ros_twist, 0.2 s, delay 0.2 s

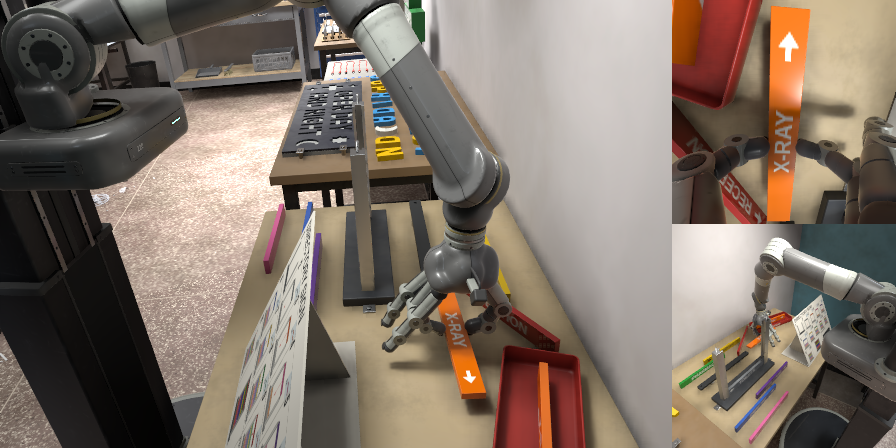R 636 -29 33, -7 -1 -100, -98 -17 7, 30, tips 0 -29 157, 30 109 170, 0 24 160, -30 107 169. Base. Camera 610 -715 623, -19 86 -48, 98 17 -9

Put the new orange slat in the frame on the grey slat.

twist: {linear: {x: 0.000, y: 0.001, z: 0.263}, angular: {x: 0.00, y: 0.01, z: 1.25}}
gripper: {position: 0.015}
thumb: {thumb_x: 0.000, thumb_y: 0.000, thumb_z: 0.000}
index: {index_x: 0.000, index_y: 0.000, index_z: 0.000}
middle: {middle_x: 0.000, middle_y: 0.000, middle_z: 0.000}
ring: {ring_x: 0.000, ring_y: -0.012, ring_z: 0.007}
cmd_vel: {linear: {x: 0.000, y: 0.000}, angular: {z: 0.00}}
